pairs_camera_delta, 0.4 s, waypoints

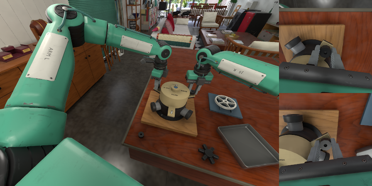R 293 -7 605, 0 75 66, 99 7 -8, 28. L 106 -44 647, 0 74 67, 46 -59 66, 29. Base. Camera 558, 0 -75 -67

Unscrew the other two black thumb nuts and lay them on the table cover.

R: position x=+1 y=-1 z=+1 rotation rx=+0.3 ry=+0.5 rz=+1.0 grip=+15 | L: position x=+0 y=+1 z=-1 rotation rx=-0.1 ry=+1.0 rz=+0.9 grip=+15 | base forward=+0 left=+0 turn_left=+0.0
